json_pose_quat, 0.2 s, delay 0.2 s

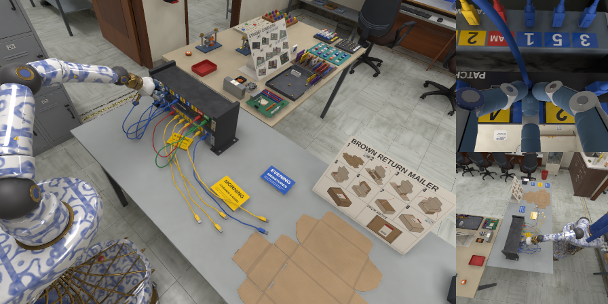R 721 276 188, 73 0 -69, 33 87 36, 1, tips 0 -14 145, 8 5 146, -3 0 145. Base. Camera 166 -582 944, 52 38 -77, 67 -74 8
{"arm": {"position": [0.721, 0.276, 0.188], "rotation": [0.383, 0.231, 0.889, 0.101], "gripper": 0.001, "thumb": [0.000, -0.014, 0.145], "index": [0.008, 0.005, 0.146], "middle": [-0.003, 0.000, 0.145]}, "base": [0.000, 0.000, 0.000]}

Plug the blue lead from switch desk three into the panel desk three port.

{"arm": {"position": [0.716, 0.277, 0.186], "rotation": [0.388, 0.227, 0.887, 0.105], "gripper": 0.016, "thumb": [0.000, -0.018, 0.146], "index": [0.016, 0.008, 0.146], "middle": [-0.015, 0.009, 0.146]}, "base": [0.000, 0.000, -0.001]}
